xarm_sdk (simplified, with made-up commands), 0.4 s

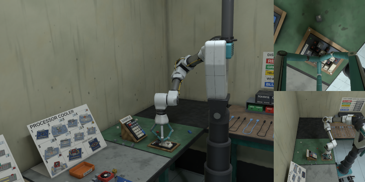R 346 -104 11, 0 0 -100, -99 17 0, 0, tips 0 -4 166, 5 3 167, -5 2 167. Base. Camera -156 1266 724, 42 -88 -24, -91 -42 -6
arm.set_servo_cartesian([345.6, -104.0, 10.7, 179.8, 0.2, -99.7])
arm.set_gripper_position(0)
arm.move_thumb(0.0, -4.2, 166.1)
arm.move_index(5.2, 3.1, 166.9)
arm.move_middle(-5.4, 2.4, 166.9)
base.move(0.0, 0.0, 0.0)

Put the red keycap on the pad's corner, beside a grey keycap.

arm.set_servo_cartesian([355.9, -121.4, 19.2, 179.7, 0.2, -104.2])
arm.move_thumb(0.0, -5.1, 165.3)
arm.move_index(3.2, 2.1, 164.9)
arm.move_middle(-3.5, 1.5, 165.0)
base.move(0.2, 0.0, 0.0)
